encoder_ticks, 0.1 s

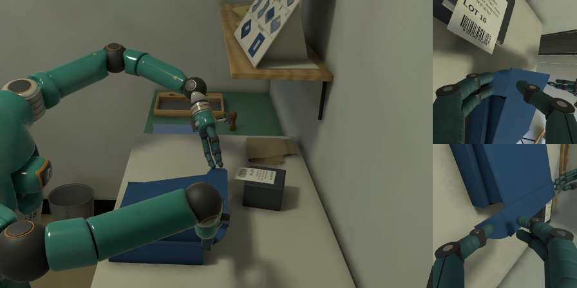R joints 92 65 -65 74 129 -68 -56, 600 -151 132, 9 71 -70, 15 69 71, 33, tips 0 -25 145, 12 25 147, -12 24 147. L joints 106 76 -91 88 -39 42 -64, 609 175 128, 31 -68 -66, 9 -67 73, 33, tips 0 25 146, 12 -25 147, -12 -25 146. Torso joints 449. Base. Camera 594 -1054 765, 1 90 -43, 100 1 4
3097,2786,1314,2893,3520,1280,1413,33,0,-25,145,12,25,147,-12,24,147,3249,2908,1008,3044,1606,2529,1319,33,0,25,146,12,-25,147,-12,-25,146,449,0,0,2048

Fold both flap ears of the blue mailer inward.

3095,2769,1310,2866,3525,1264,1409,33,0,-26,146,12,25,147,-12,24,147,3262,2893,979,3021,1637,2538,1303,33,0,25,145,12,-25,147,-12,-25,147,448,0,0,2048
